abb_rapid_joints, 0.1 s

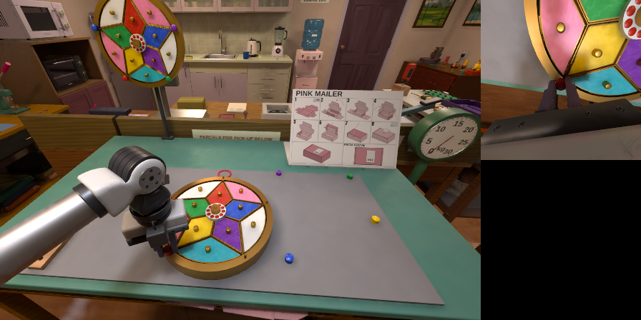R joints -106 101 69 135 67 96 124, 495 186 925, 0 0 -100, 40 -92 0, 18. Torso joints 533. Base. Head 4 35. Camera 258 6 1342, 82 6 -57, 7 -100 0
MoveAbsJ [-106.1,101.4,69.4,134.6,67.5,96.2,124.4], vmax, fine, tool0;
g_MoveTo 18.5;
Set_torso [532.6];
Set_base [0.0,0.0,0.0];
Set_head [4.0,34.9];

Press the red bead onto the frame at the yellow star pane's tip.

MoveAbsJ [-105.9,100.6,71.3,135.2,69.3,95.4,124.2], vmax, fine, tool0;
g_MoveTo 0.4;
